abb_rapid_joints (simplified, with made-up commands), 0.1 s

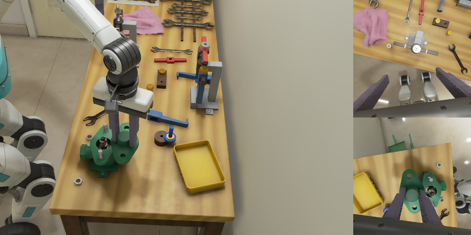R joints 142 -1 127 93 33 66 -111, 395 -494 132, -1 0 -100, -77 64 1, 35. L joints 126 7 -97 72 125 -98 66, 441 -4 237, 0 0 -100, 0 -100 0, 128. Torso joints 288. Base. Camera 249 -1085 863, 30 62 -73, 93 -36 7
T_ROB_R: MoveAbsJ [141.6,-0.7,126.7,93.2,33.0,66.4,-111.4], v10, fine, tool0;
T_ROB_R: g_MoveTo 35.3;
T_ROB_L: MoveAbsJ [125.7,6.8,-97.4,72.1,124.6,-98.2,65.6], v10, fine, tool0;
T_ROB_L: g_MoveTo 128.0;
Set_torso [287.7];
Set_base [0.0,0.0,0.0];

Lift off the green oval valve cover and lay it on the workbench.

T_ROB_R: MoveAbsJ [135.3,5.0,128.1,85.0,34.4,65.2,-110.6], v400, fine, tool0;
T_ROB_R: g_MoveTo 25.3;
T_ROB_L: MoveAbsJ [125.8,6.9,-97.3,72.1,124.7,-98.3,65.6], v10, fine, tool0;
